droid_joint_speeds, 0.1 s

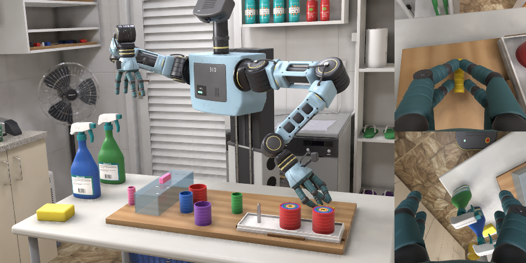R joints 113 52 -83 117 114 -105 -21, 373 -170 1168, 0 0 -100, 0 100 0, 112, tips 19 -66 131, 19 66 131, -19 66 131, -19 -66 131. L joints 66 106 -107 118 -139 84 51, 203 615 886, -26 66 -71, 93 36 0, 0, tips 18 5 131, 19 -7 131, -19 -17 131, -19 13 131. Torso joints 735. Base. Camera 1339 1514 1414, -59 -78 -21, -79 61 -4

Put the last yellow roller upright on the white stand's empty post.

[0.00, -0.01, 0.00, -0.01, 0.00, 0.00, 0.00, 0.00, 0.000, 0.000, 0.000, 0.000, 0.000, 0.000, 0.000, 0.000, 0.000, 0.000, 0.000, 0.000, 0.33, 0.42, 0.39, 0.35, 0.21, 0.45, -0.54, 1.00, 0.000, 0.000, 0.000, 0.000, 0.000, 0.000, 0.000, 0.000, 0.000, 0.000, 0.000, 0.000, -0.002, 0.000, 0.000, 0.00]
